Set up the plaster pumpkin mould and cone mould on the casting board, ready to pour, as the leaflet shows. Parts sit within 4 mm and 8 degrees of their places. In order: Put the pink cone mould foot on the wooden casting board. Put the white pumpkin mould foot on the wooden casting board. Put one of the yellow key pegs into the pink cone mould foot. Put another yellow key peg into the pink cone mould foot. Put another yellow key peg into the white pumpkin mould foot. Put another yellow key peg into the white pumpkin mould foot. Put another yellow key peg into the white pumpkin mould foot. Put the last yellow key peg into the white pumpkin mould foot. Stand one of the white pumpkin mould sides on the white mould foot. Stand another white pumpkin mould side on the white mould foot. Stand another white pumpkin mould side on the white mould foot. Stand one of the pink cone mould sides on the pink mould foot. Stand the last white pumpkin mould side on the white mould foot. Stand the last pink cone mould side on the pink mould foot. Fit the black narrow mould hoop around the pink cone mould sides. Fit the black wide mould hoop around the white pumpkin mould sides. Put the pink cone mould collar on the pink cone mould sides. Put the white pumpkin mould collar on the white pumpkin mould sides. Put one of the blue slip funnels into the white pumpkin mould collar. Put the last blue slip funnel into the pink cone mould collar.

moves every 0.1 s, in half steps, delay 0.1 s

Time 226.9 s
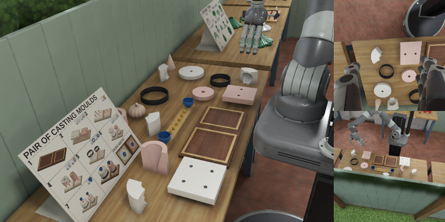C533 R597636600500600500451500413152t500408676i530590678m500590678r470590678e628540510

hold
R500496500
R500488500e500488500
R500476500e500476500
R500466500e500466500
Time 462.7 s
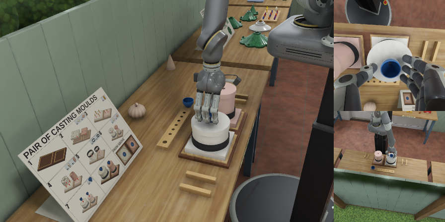C533 R532657486500600496460496408068t500454676i530543678m500545678r470544678e557495516

R492456536500498500500r500502500
R485464565t500499500r500501500
R475484599500498498500
R470502621502498498500
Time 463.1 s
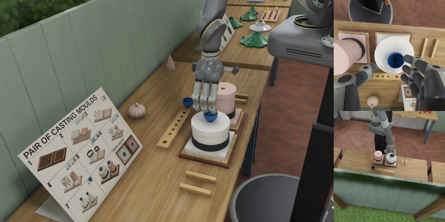C533 R530649494499600496461496408070t500452676i530545678m500546678r470545678e562490525

R468518627502498500500
R470528627502496500500
R470534625
R470540623502498500500e492544580
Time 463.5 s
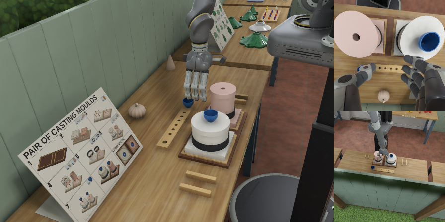C533 R522653524500600497464497407070t500452676i530545678m500546678r470545678e562496548

R470550619504498500500e489552574
R473558613504498500500e485558565
R475568599502496500500
R480574583
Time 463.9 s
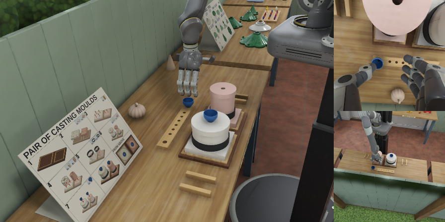C533 R516665550501600498466499406070t500452676i530545678m500546678r470545678e559510565

R488564551504498502500
R493546522
R498524504
hold
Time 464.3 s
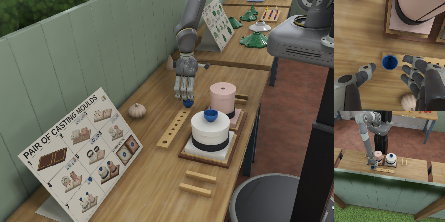C533 R514677560501600499467500406070t500452676i530545678m500546678r470545678e555519568

hold
hold
hold
hold
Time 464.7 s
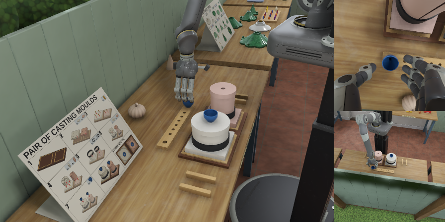C533 R514678560500600500467500406070t500452676i530545678m500546678r470545678e555519568

hold
R500512498
R498524496
R498530496500502500500
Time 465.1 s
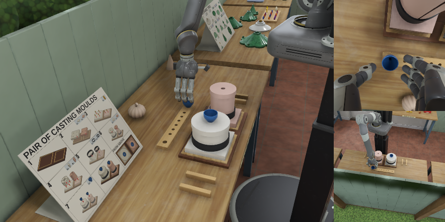C533 R514679559500600500467500406070t500452676i530545678m500546678r470545678e553521567

R500532500
R502526500
R500516500
hold
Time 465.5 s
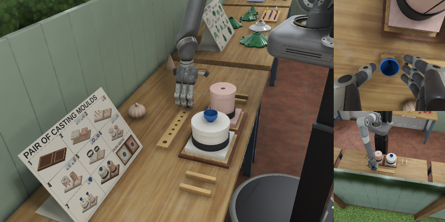C533 R514686559500600500466500406070t500452676i530545678m500546678r470545678e550525567

R500502500
hold
hold
Rt500504500i500496500m500496500r500496500
Rt500512500i500488500m500488500r500488500
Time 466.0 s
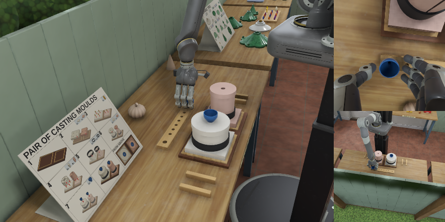C533 R514686559500600500466500406070t500452676i530545678m500546678r470545678e550525567

Rt500512500i500488500m500488500r500488500
Rt500512500i500488500m500488500r500488500
Rt500512500i500488500m500488500r500487500
Rt500502499i500501500m500498499r500499499
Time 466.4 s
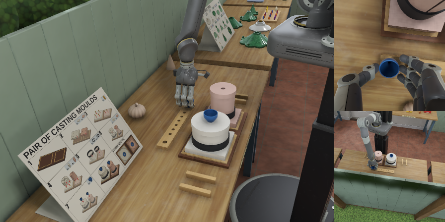C533 R514686559500600500466500406050t500463676i530532678m500536679r470532678e550525566

Rt500505498i500501499m500496498r500501499
Rt500509497i500501499m500492497r500501499
Rt500511497i500497499m500491498r500497499
Rt500511497i500496499m500489498r500496499
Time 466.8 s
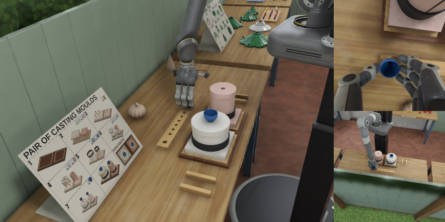C533 R514686559500600500466500406049t500465676i530530677m500537678r470529677e550525566

hold
Rt500510498m500488498r500498500
Rm500487498
R500496500i500499500r500499500
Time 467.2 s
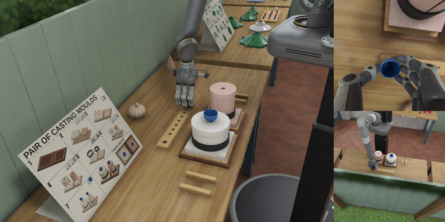C533 R514686559500600500466500406048t500466675i530527676m500538679r470526677e550525566

R500478500
R500456500
R502430500t500510498i500499500m500485497r500499500
R502412500498502500500
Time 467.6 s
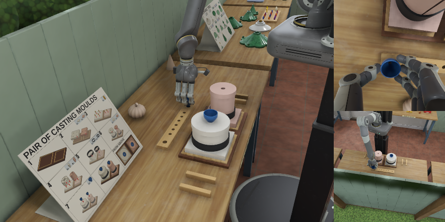C533 R514679559500600500466500406048t500467675i530526676m500538679r470525677e554518567

R506414496
R510426492
R515434487500502498500
R523440481
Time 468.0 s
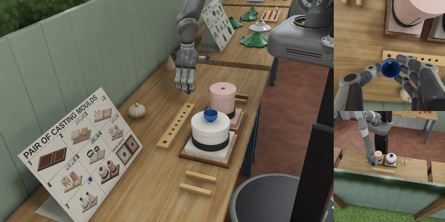C533 R515661558499600500465499406048t500467675i530526676m500538679r470525677e564504566

R533442476500502500500
R539446470
R546452464498502498500
R554456458
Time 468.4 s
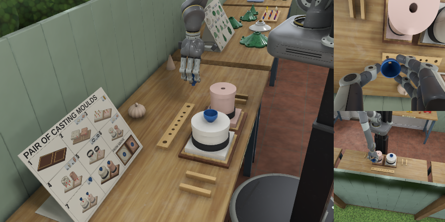C533 R523649552499600500464500407048t500467675i530526676m500538679r470525677e573493560

R564462451500504498500
R571470445
R571480443500502500500
R569488447498502500500
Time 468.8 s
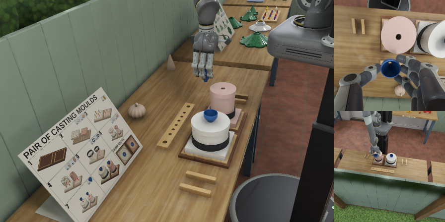C533 R537641541500600500462500408048t500467675i530526676m500538679r470525677e582483550

R558498455
R546506466
R529514477
R515514487500502498500
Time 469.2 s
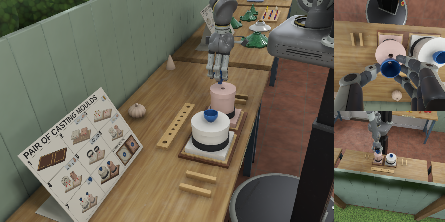C533 R549641532499600500461499408048t500467675i530526676m500538679r470525677e583480544

R506508494
hold
hold
hold
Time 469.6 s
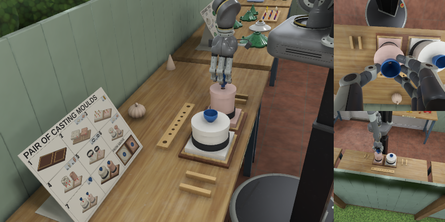C533 R550642531500600500460500408048t500467675i530526676m500538679r470525677e582480543

R500502500
hold
hold
hold
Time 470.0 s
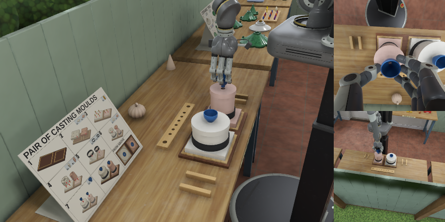C533 R550643531500600500460500408048t500467675i530526676m500538679r470525677e581480543

R502500502498500500500
R502504504496500502500
R502510506496500502500
R500512504494500502500
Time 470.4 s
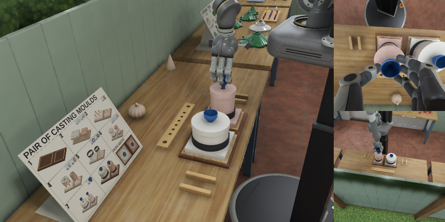C533 R550644531499600497460497408048t500467675i530526676m500538679r470525677e581481545

R500510502
R500510502
R502510500
R500510498
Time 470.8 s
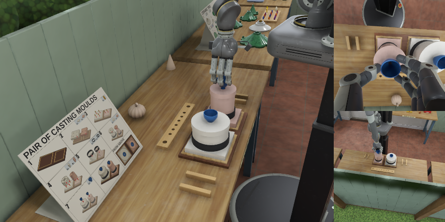C533 R550646532499600495460495408048t500467675i530526676m500538679r470525677e579483547

R500510500
R500510502
R500508500
hold
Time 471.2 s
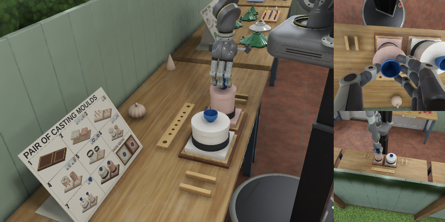C533 R550648532499600496460495408048t500467675i530526676m500538679r470525677e576484546

Rt500508498m500484496
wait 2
Rt500504499m500492499
R500504500t500501500m500500501
Rt500499500i500502500m500502500r500502500
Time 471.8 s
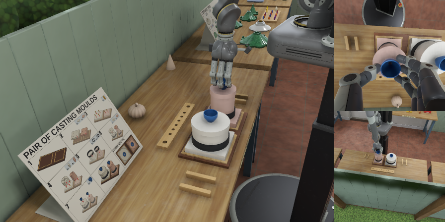C533 R550648532499600496460496408050t500466675i530526676m500539679r470525677e576484546

Rt500497500i500503500m500503500r500503500
Rt500496500i500505500m500503500r500505500
Rt500491500i500511501m500507500r500513501
Rt500491500i500513501m500506499r500515501
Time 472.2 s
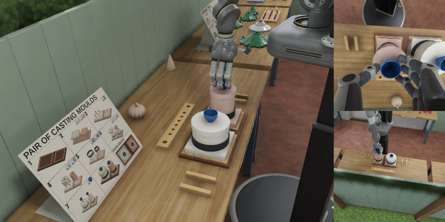C533 R550649532499600496460496408058t500462676i530531677m500543679r470531677e576484545

R500500500498500500500i500511501m500502499
Ri500507501m500498499r500507500
hold
R502496500
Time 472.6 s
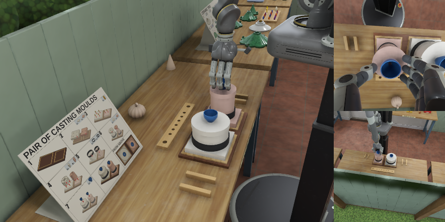C533 R550649532499600495460495408066t500455675i530542678m500544678r470543678e576485547

R502482500
R500462500
R500436502e574462499
R500414502e593450478
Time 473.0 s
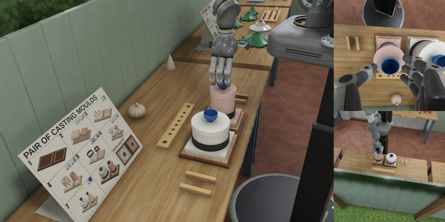C533 R550640532499600495460495408066t500455675i530543678m500544678r470543678e586479547

R502408498
R500412498
R500434500
R500456500
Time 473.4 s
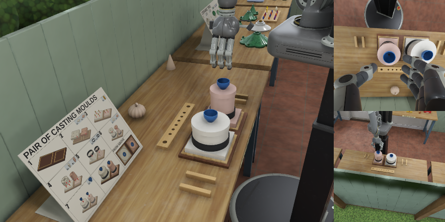C533 R550623532498600495460495408066t500455675i530543678m500544678r470543678e602471540

R498478498
hold
hold
R500500502
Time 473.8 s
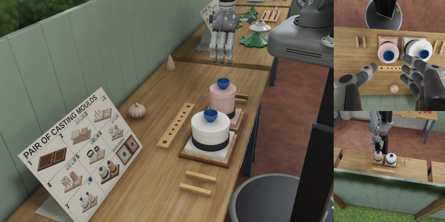C533 R550619531499600495460495408066t500455675i530543678m500544678r470543678e608469536

hold
hold
hold
hold
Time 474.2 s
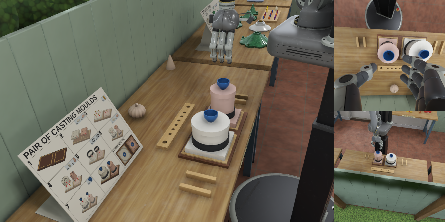C533 R550619532499600495460495408066t500455675i530543678m500544678r470543678e608469536

hold
hold
hold
hold
